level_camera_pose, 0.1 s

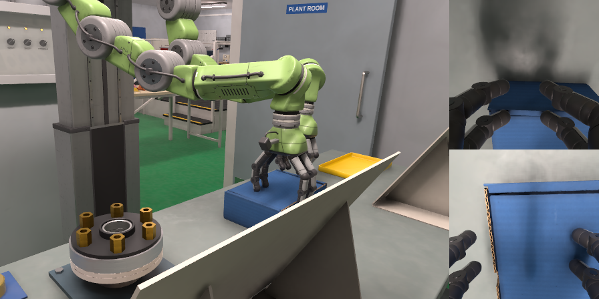R 146 303 753, 3 100 -3, -77 4 64, 98, tips 19 -57 146, 18 57 146, -18 57 146, -18 -56 147. L 206 306 936, -8 99 -13, 79 -1 -62, 30, tips 18 23 146, 18 -23 147, -18 -22 146, -18 26 147. Base. Camera 1269, 1 27 96, 100 -5 0
R537576438503600497423504564098t500500500i500500500m500500500r500500500 L552576484492599487579499438030t500500500i500500500m500500500r500500500 B500500500

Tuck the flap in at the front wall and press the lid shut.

R537577438504600496423506564097i500499501m500500501 L551579484491599489579500438030t500499500m500477504r500505502
